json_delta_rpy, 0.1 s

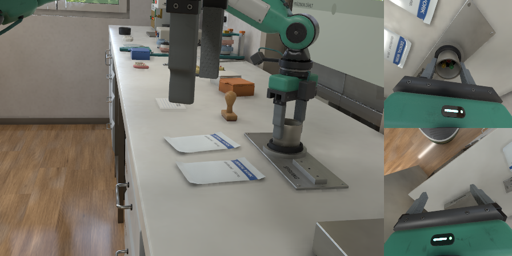R 530 13 1153, 0 0 -100, 0 100 0, 110. L 629 530 955, 1 -1 -100, 59 81 0, 57. Camera 615 -397 1234, -20 93 -30, 97 23 6

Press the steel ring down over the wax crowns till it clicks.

{"right": {"position": {"x": 0.0, "y": 0.2, "z": 0.0}, "rotation": {"roll": -0.1, "pitch": 0.1, "yaw": 0.0}}, "left": {"position": {"x": 0.4, "y": 0.1, "z": 3.8}, "rotation": {"roll": -0.1, "pitch": 0.1, "yaw": 0.0}, "grip": 0.43}}
